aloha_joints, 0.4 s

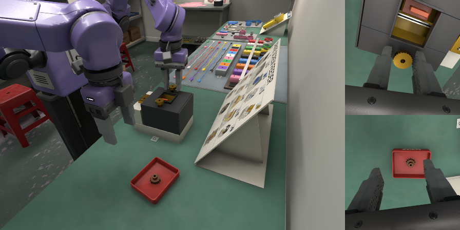R joints 148 51 36 110 -32 -92 67, 465 -270 963, 0 0 -100, 0 100 0, 60. L joints 152 -13 29 95 14 -65 150, 465 8 933, -1 0 -100, -99 -15 1, 33. Torso joints 661. Base. Camera 729 -513 1244, -37 71 -60, 90 43 -5
[2.654, -0.231, 0.506, 1.654, 0.244, -1.127, 2.618, 0.35, 2.585, 0.885, 0.633, 1.925, -0.561, -1.611, 1.170, 0.64, 0.661, 0.000, 0.000, 0.000]

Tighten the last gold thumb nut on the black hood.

[2.655, -0.232, 0.508, 1.656, 0.245, -1.127, 2.619, 0.00, 2.586, 0.886, 0.633, 1.925, -0.561, -1.611, 1.170, 0.64, 0.661, 0.000, 0.000, 0.000]
